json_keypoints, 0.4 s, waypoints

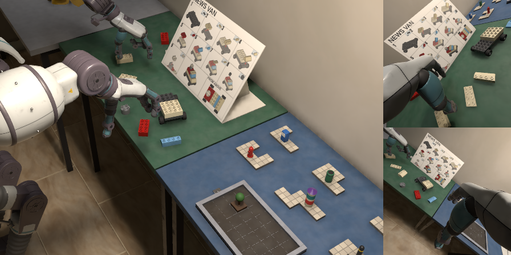R 342 -532 246, 0 0 -100, 100 0 0, 119, tips 21 -14 152, 30 130 154, 6 130 155. L 675 -85 81, 1 0 -100, -76 66 -1, 60, tips 21 -3 153, 21 -113 154, 9 -54 93. Camera -180 -1359 1103, 49 55 -67, 75 -66 2
{"right": {"points": [341.8, -531.7, 365.8, 272.5, -531.5, 245.7, 411.5, -531.6, 246.0], "thumb": [21.3, -13.6, 151.9], "index": [29.9, 129.6, 153.6], "middle": [5.7, 130.3, 154.5]}, "left": {"points": [673.7, -84.5, 200.5, 644.4, -58.2, 80.3, 705.0, -110.9, 80.8], "thumb": [21.3, -3.0, 153.4], "index": [20.9, -113.5, 154.4], "middle": [8.7, -54.1, 92.6]}}

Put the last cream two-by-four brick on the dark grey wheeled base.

{"right": {"points": [342.1, -531.6, 365.5, 272.5, -531.6, 245.5, 411.5, -531.7, 245.5], "thumb": [21.2, -13.5, 151.9], "index": [30.0, 129.5, 153.6]}, "left": {"points": [694.3, 9.5, 181.1, 658.3, 28.1, 61.2, 730.8, -7.3, 61.0], "thumb": [21.4, -3.1, 153.5], "index": [20.9, -113.7, 154.4], "middle": [8.8, -54.4, 92.2]}}
